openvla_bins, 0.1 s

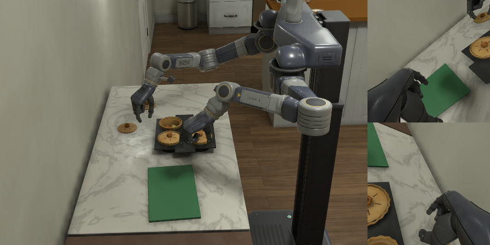R -161 -21 1922, 4 87 49, -75 35 -56, 21, tips 15 22 124, 15 72 125, 7 43 74, -10 41 64, -22 40 58. L 40 76 1622, 3 87 50, 100 -3 -1, 55, tips 15 1 125, 15 -94 125, 6 -43 74, -10 -40 66, -21 -39 59. Base. Camera 1021, -3 -87 -49

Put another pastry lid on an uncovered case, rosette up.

113 126 141 128 133 131 55 128 128 128 128 128 128 128 128 128 128 128 128 128 128 128 128 128 128 128 128 128 146 128 128 128 128 128 128 128 128 128 128 128 128 128 128 128 128 128 128
